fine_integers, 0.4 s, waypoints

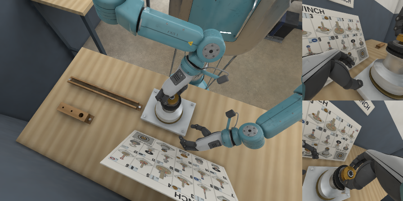R 426 -50 207, 0 0 -100, 78 -62 0, 44, tips 13 15 124, 21 74 125, 4 75 125. L 500 58 83, -26 -66 -71, -92 39 -3, 54, tips 15 -12 124, 21 -81 125, 5 -81 126. Base. Camera 643 -20 725, -32 -17 -93, -39 92 -4
42603,-5024,20661,-28295,-13597,-6,4401,1332,1521,12421,2128,7381,12548,419,7462,12513,49971,5840,8252,13303,-20419,5898,5437,1539,-1208,12419,2121,-8145,12518,451,-8145,12575,0,0,0

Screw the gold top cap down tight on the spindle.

42697,-5099,20553,-27252,-15619,16,4968,1358,1314,12424,2120,7754,12553,414,7801,12516,50006,5831,8228,13305,-20414,5892,5487,1568,-1208,12389,2118,-8165,12519,454,-8068,12562,21,-12,-1
